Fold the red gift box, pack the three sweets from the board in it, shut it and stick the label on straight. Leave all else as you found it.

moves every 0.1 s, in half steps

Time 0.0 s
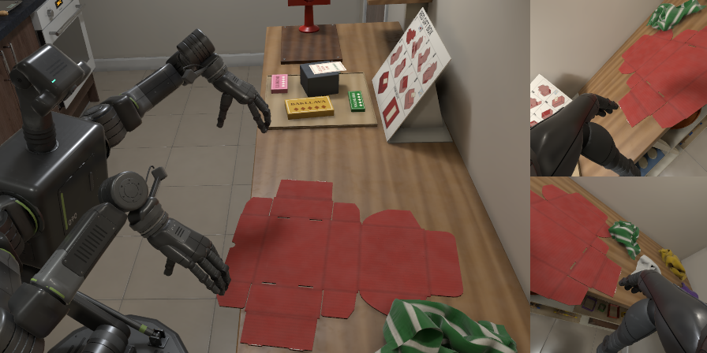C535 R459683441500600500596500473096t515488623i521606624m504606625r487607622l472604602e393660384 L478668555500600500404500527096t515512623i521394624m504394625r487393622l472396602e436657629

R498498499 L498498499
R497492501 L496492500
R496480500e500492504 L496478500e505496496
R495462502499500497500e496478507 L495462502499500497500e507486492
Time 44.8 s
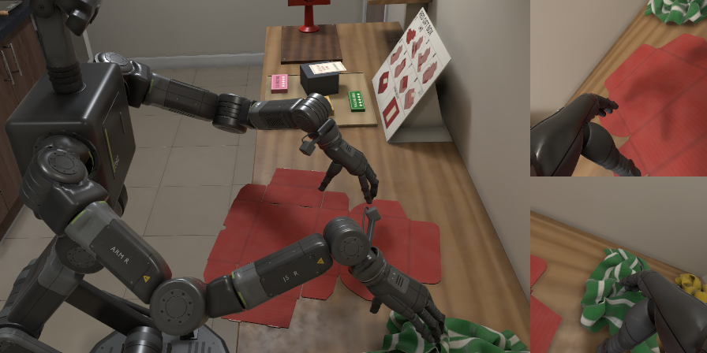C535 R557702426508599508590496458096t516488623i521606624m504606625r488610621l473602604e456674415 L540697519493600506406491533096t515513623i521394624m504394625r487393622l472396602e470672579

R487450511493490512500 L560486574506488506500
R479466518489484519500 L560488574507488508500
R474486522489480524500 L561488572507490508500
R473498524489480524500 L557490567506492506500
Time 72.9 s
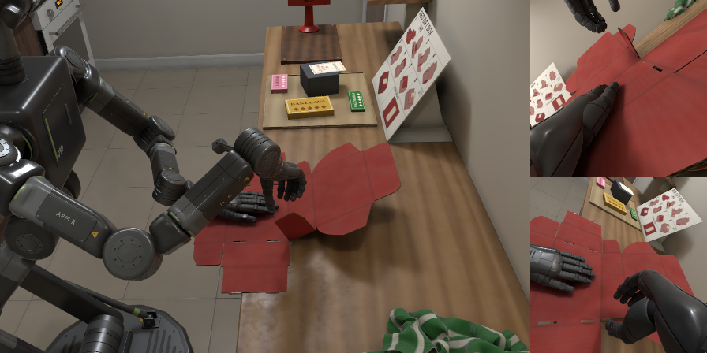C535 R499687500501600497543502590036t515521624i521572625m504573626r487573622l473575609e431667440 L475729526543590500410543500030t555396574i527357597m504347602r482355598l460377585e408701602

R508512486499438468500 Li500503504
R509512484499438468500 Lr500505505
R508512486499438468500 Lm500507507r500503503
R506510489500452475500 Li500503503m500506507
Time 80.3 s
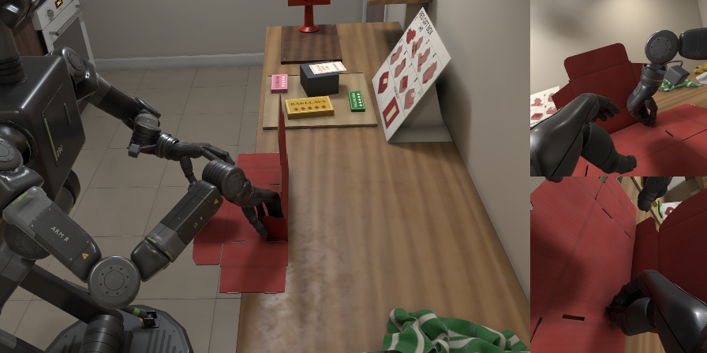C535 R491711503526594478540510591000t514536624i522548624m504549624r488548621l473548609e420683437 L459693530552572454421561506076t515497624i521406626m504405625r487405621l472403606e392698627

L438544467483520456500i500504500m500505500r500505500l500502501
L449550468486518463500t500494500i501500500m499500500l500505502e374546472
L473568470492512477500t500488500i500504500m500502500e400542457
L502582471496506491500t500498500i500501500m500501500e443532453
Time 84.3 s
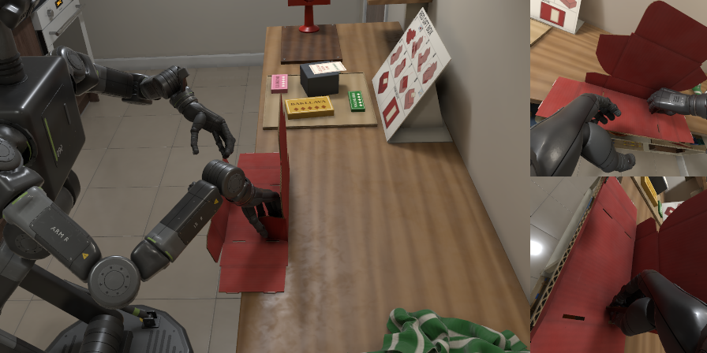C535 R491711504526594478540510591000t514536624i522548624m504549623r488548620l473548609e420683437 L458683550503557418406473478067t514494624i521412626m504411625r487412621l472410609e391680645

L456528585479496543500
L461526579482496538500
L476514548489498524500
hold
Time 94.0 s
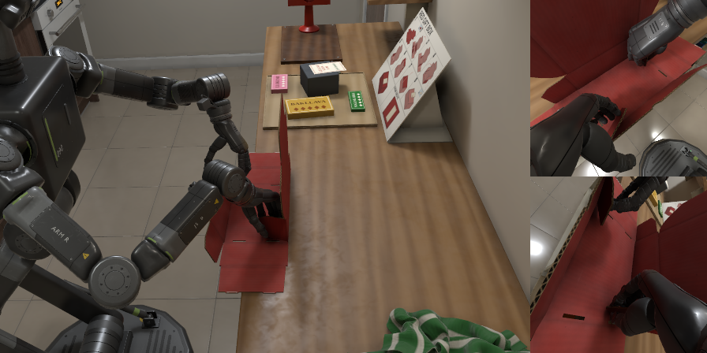C535 R491711503526594478540510591000t514536624i522548624m504548623r488548620l473548609e420683437 L463699549459587473411468532068t515495625i521411625m504411625r487412621l472410609e416679627

L546450529493480508500
L556442540487470511500
L553452545482462513500
L547472553479458514500
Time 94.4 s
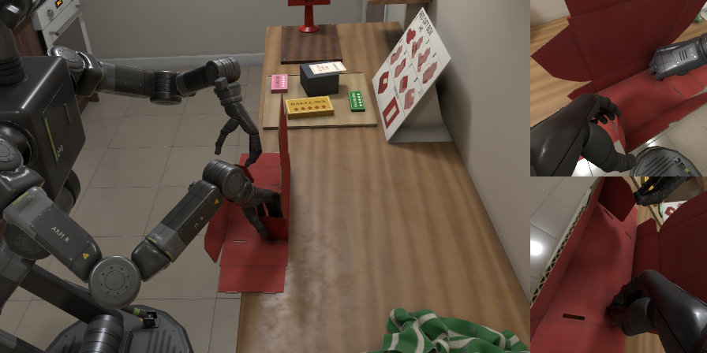C535 R491711503526594478540510591000t514536624i522548624m504548623r488548620l473548609e420683437 L472689555460581458408464517068t515495625i521411625m504411625r487412621l472410609e417675629

L540490560479456514500
L535506565479456514500
L532512567479456514500
L533514570477456513500
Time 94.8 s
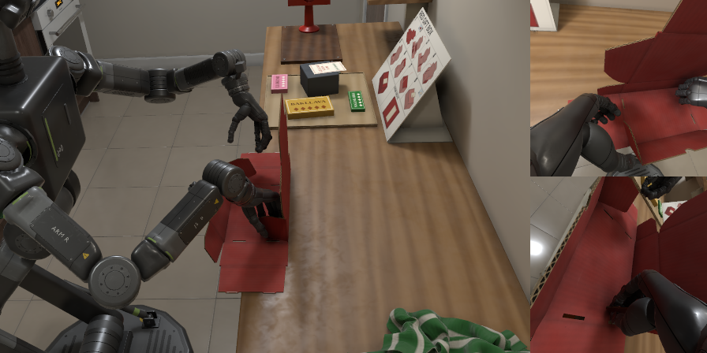C535 R491711503526594478540510591000t514536624i522548624m504548623r488548620l473548609e420683437 L480688568469570435410456495068t515495625i521411625m504411625r487412621l472410609e411676635

L529512564478460511500
L519508540487474507500
hold
L504500497499498502500
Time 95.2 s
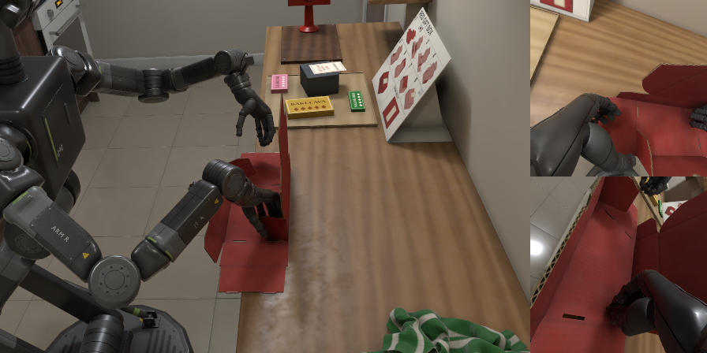C535 R491711504526594478540511591000t514536624i522548624m504548623r488548620l473548609e420683437 L484689576480561424415450483068t515495625i521411625m504411625r487412621l472410609e405678638

hold
hold
L525518521499500511500t500506500i500494500m500494500r500493500l500494498
L551536537498500520500t500512500i500489500m500488500r500489500l500491496
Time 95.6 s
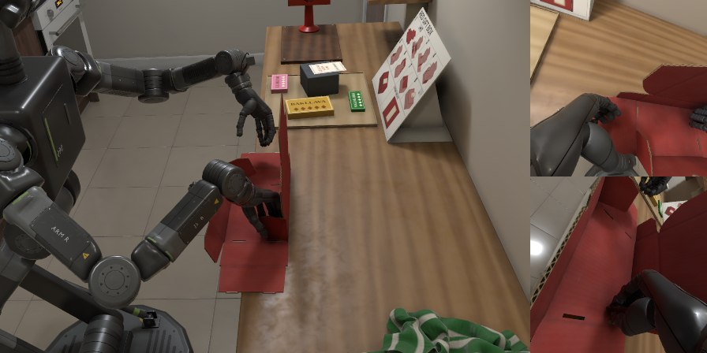C535 R491711503526594478540510591000t514536624i522548624m504548623r488548620l473548609e420683437 L485690577478560423416448483070t515496625i521410625m504411625r487410622l472409609e406677638

L575536529498500517500t500512500i500489500m500488500r500489500
L586522506498500508500i500493500r500493500l500493497
L581512480
L569508460
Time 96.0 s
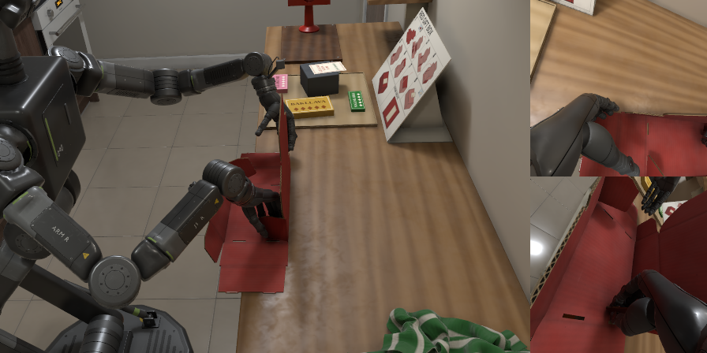C535 R491711504526594478540511591000t514536624i522548624m504548623r488548620l473548609e420683437 L498695581473556422421441485094t515507624i521399625m504399625r487399622l473401605e418674628

L537506436
L507502424
L469500444
L443496478
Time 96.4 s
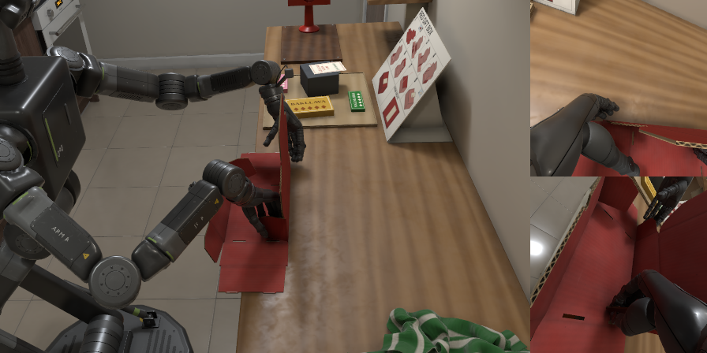C535 R491711504526594478540510591000t514536624i522548624m504548623r488548620l473548609e420683437 L502696568473557422421441484094t515507624i521399626m504399625r487399622l472399604e422676622

L430498494
L432500486
L438502467
L449502452m499502500
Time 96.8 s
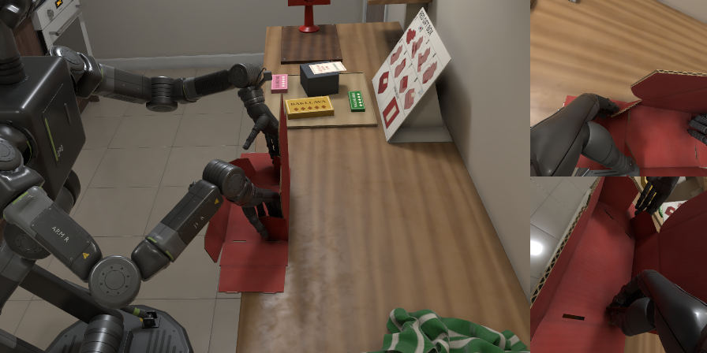C535 R491711504526594478540511591000t514536624i522548624m504548623r488548620l473548609e420683437 L489696565474557422420442483095t515508624i521398625m505397625r487398622l472399604e413681629

L463502439502502501500
L476502430504502497500e507508483
L492502423504504493500i501503501
L506506414504506493500
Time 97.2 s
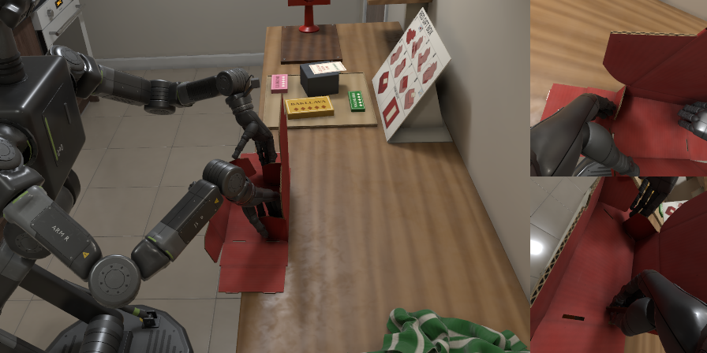C535 R491711504526594477540511591000t514536624i522548624m504548623r488548620l473548609e420683437 L483696556476560423419444481096t515508624i518394624m504399625r487398622l472399604e413682627

L527506417505508491500i503507502
L541504429505508491500i504507502
R497530494 L533502464i503504501
L513500493
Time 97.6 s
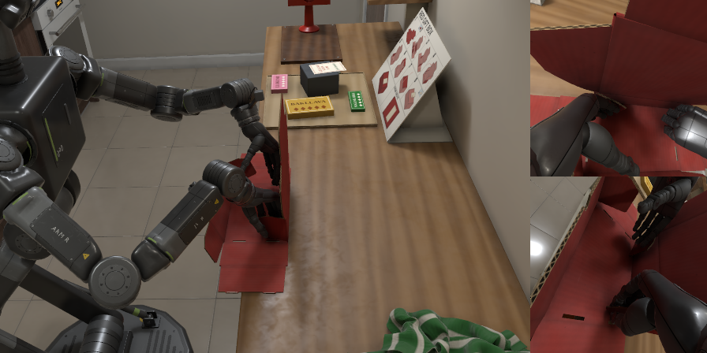C535 R491711504526594478540510591000t514536624i522548624m504548623r488548620l473548609e420683437 L489697541477564427415450483092t515508624i521402626m504399625r487398622l472399604e420683617

L484494534496498498500i502499500
L465486565492494498500i501497499
L466484588492494498500i500497499
R497526494 L479482593i499497499
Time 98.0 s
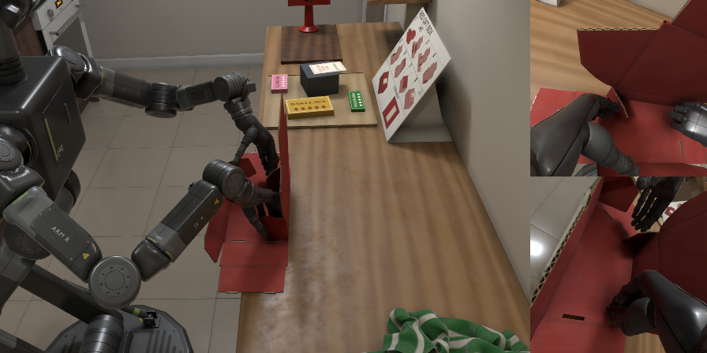C535 R491711504526594478540510591000t514536624i522548624m504548623r488548620l473548609e420683437 L485696550480562424415450482092t515507624i523401626m504399625r487398622l472399604e412683627

R497512494 L486478593
R497496494 L486476588i499499500
R497494494 L488484555
L493492521
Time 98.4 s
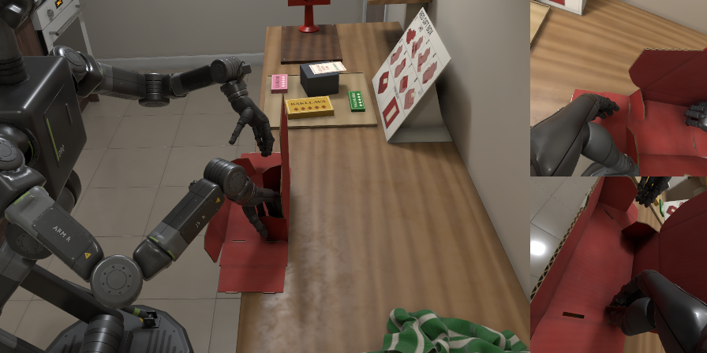C535 R491711503524594477540512591000t514537624i522549625m503549624r487549621l473548609e421682437 L482691569480561423415450482094t515508624i522399625m504399625r487398622l472399604e405680637

hold
hold
hold
hold
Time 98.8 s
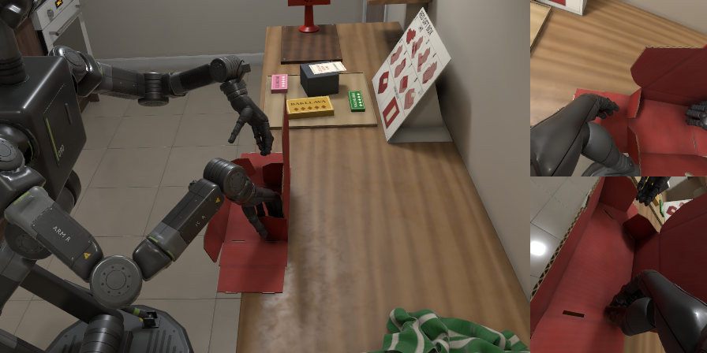C535 R490711503524594477539512591000t514537624i522549625m503549624r487549621l473548609e421682437 L481691569480561423415450482093t515508624i521399626m504399625r487398622l472399604e405680637

hold
L495496497
L492496498
Ri498487494m501493497r501497499
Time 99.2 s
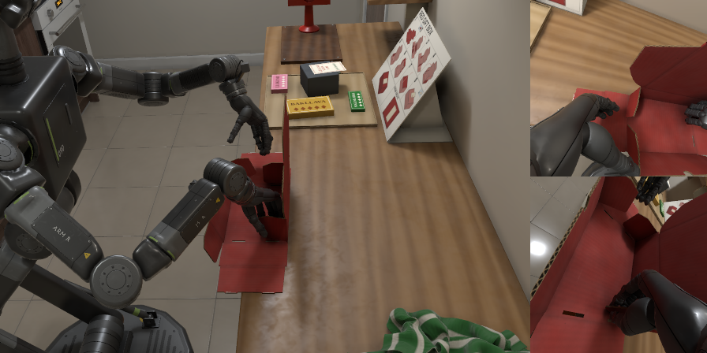C535 R490711503524594477539512591000t514537624i522549625m503549624r487549621l473548609e421682437 L481691569480561424415450482093t515508624i521399626m504399625r487398622l472399604e405680637

hold
hold
hold
hold
L491496525t500495500i500505500m500506500r500506500l500503502
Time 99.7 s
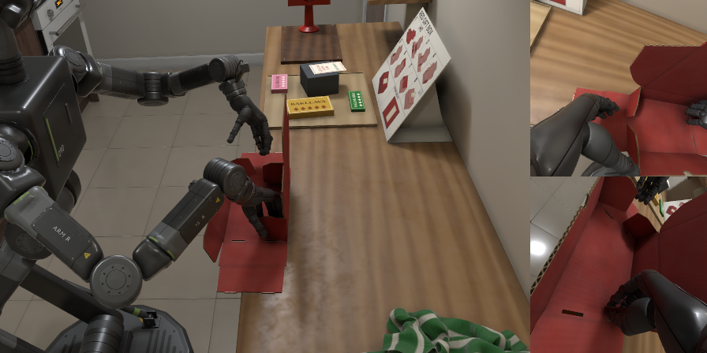C535 R490710503524594477540512591000t516536624i526548624m504549624r488549621l473548609e421682437 L480691569480561423415450482093t515508624i521399626m504399625r487398622l472399604e405680637

L481494551498500499500t500490500i500511500m500512500r500511500l500508504
L473498570495498497500t500489500i500511500m500512500r500512500l500509504
L472504569488496493500t500490499i500510499m500512500r500512500l500511503
L473514567481492489500t500489500i500511500m500512500r500512500l500512502
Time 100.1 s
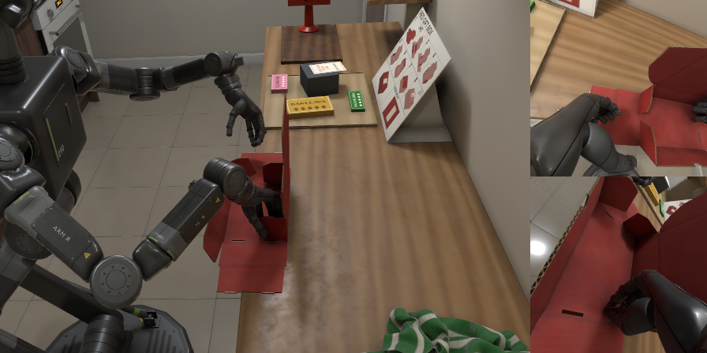C535 R490710503524594477540512591000t516536624i526548624m504549624r488549621l473548609e421682437 L477691579481560422415451483072t515497625i521410626m504411625r487410622l472408608e395678645

Rt501528488i493487493m501494496 L474522565474490488500t500490500i500510500m500505500r500505500l500504500
L472526564471490486500t500495500i500506500m500505500r500505500
L472526564470488484500t500497500l500501499
L472526564470488484500i500502500m500501500
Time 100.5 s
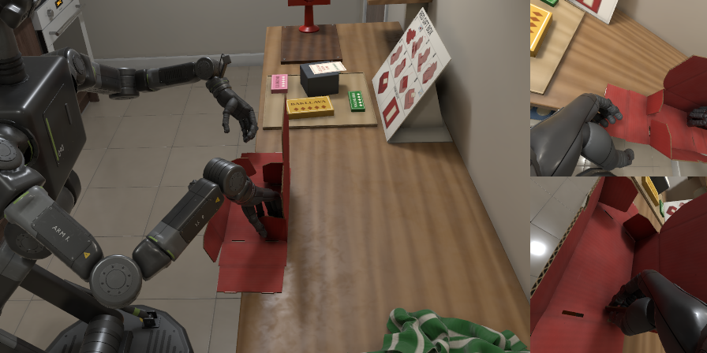C535 R490711503524594477539512591000t515536624i523549624m504549624r488549621l473548609e421682437 L472695592492546411412456486052t515487624i521421625m504419625r487419622l473415609e377680650

L474524561474488486500t500490499i499506500m500503500
L483516539482492490500t500498500i500501500m500501500
Li500498500e483506498
Lt500504500
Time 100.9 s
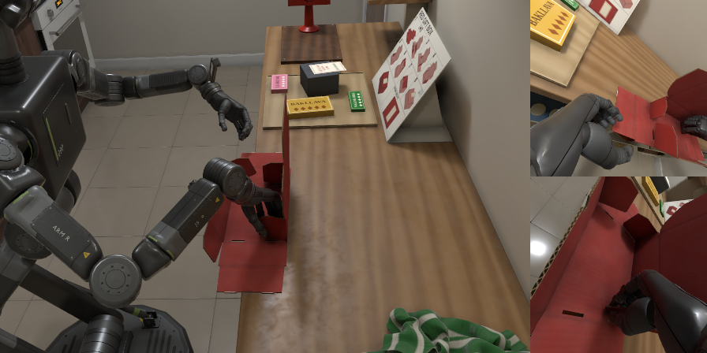C535 R490711503524594477540512591000t515536624i523549624m504549624r488549621l473548609e421682437 L468699602502531405409461486046t515483624i521423625m504422625r487420622l473418609e367684649

Rt502527488i497487493m501493496r501496498 Li500498500
L499498497t500501500
R499498497
Ri502488495r500497499
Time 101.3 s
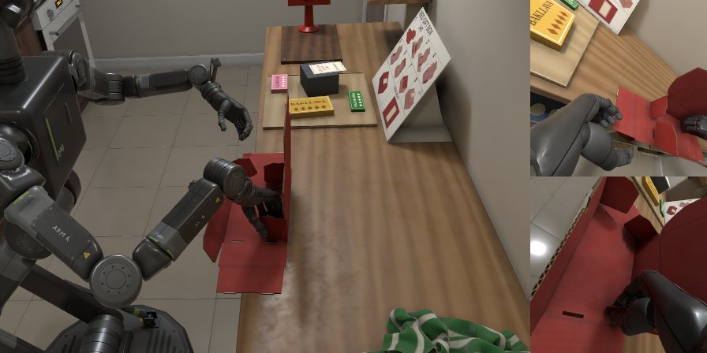C535 R490711503524594477539512591000t514537624i517549624m504549624r488548621l473548609e421682437 L468699602501532405409461486049t515485624i521421625m504421625r487420622l473418609e367684649

hold
R499500497 L498504499498500499500
R498508499i496486493 L496530498492496498500
R498516499 L496562500486494497500
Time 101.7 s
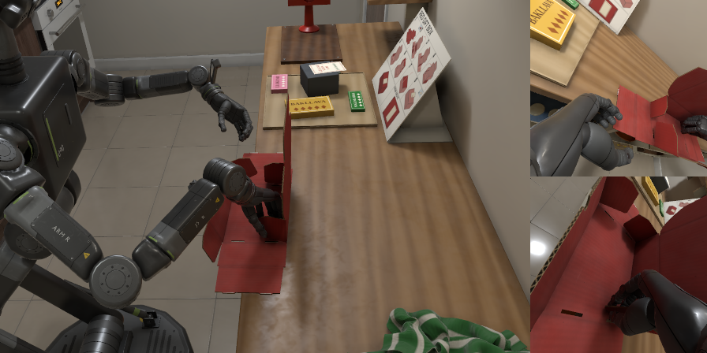C535 R490711503524594477540512591000t515536624i525549625m504549624r488548621l473548609e420682437 L468701602502530405409462486049t515485624i521421625m504421625r487420622l473418609e366685648

R498522499 L494580499481492497500
R499524497 L495578493481490494500
R500526496 L497560469486492497500
Rt504527488i498488494m501496498 L499542443492496498500
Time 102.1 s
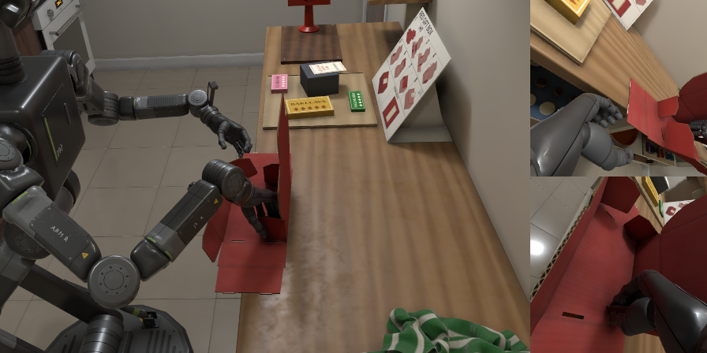C535 R490711503525594478540511591000t514536624i521549624m504548623r488547621l473548609e420683437 L467715600508517402408463486049t515485624i521421625m504421625r487420622l473418609e363696638

L502518426
L503506424
L505478448515504494500
L505456473526510489500
